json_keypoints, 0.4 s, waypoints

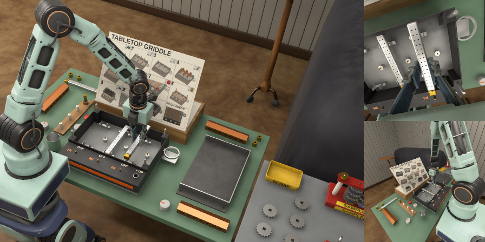R 339 -247 109, -1 0 -100, -4 -100 0, 21. Base. Camera -604 -692 1241, 69 20 -70, 35 -93 8
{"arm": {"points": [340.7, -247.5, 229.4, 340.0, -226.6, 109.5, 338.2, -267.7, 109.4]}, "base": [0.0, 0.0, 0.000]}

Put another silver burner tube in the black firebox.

{"arm": {"points": [339.5, -246.7, 197.5, 338.8, -228.8, 77.6, 337.3, -264.3, 77.5]}}
